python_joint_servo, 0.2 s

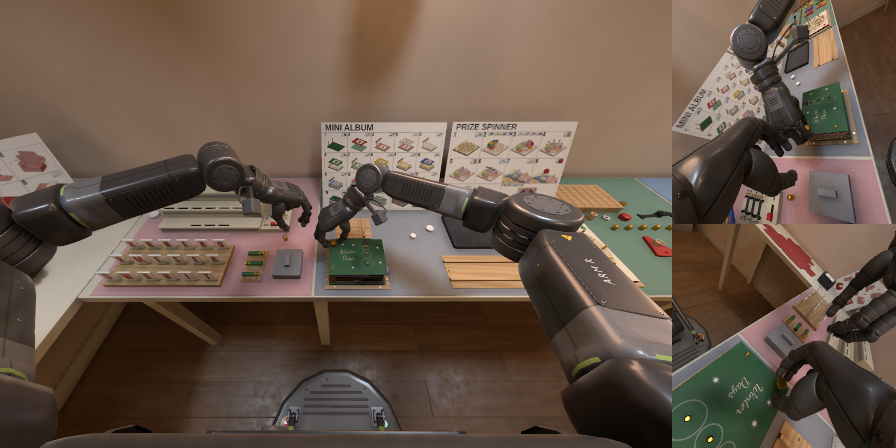R joints 78 21 -90 75 110 -60 -58, 477 7 79, 0 -1 -100, -22 98 -1, 24, tips 15 27 124, 23 66 125, 6 66 125, -10 41 66, -21 39 60. L joints 86 48 -87 107 87 -53 -2, 464 108 173, -1 0 -100, -50 87 0, 28, tips 15 -25 125, 24 -68 125, 6 -68 126, -10 -40 66, -21 -39 59. Torso joints 312. Base. Head 0 47. Camera 86 0 601, 66 0 -75, 0 -100 0
right.servo_j([1.366, 0.363, -1.567, 1.301, 1.915, -1.051, -1.017])
right.gripper.move(0.024)
right.move_thumb(0.015, 0.027, 0.124)
right.move_index(0.023, 0.066, 0.125)
right.move_middle(0.006, 0.066, 0.125)
right.move_ring(-0.010, 0.041, 0.066)
right.move_little(-0.021, 0.039, 0.060)
left.servo_j([1.496, 0.838, -1.513, 1.863, 1.527, -0.931, -0.033])
left.gripper.move(0.028)
left.move_thumb(0.015, -0.025, 0.125)
left.move_index(0.024, -0.068, 0.125)
left.move_middle(0.006, -0.068, 0.126)
left.move_ring(-0.010, -0.040, 0.066)
left.move_little(-0.021, -0.039, 0.059)
torso.move(0.312)
base.move(0.000, 0.000, 0.000)
head.move(0.002, 0.820)

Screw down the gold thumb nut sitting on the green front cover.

right.servo_j([1.356, 0.197, -1.513, 1.017, 1.999, -1.396, -1.522])
right.move_index(0.023, 0.065, 0.125)
right.move_middle(0.006, 0.067, 0.125)
right.move_ring(-0.010, 0.041, 0.065)
left.move_ring(-0.010, -0.041, 0.066)
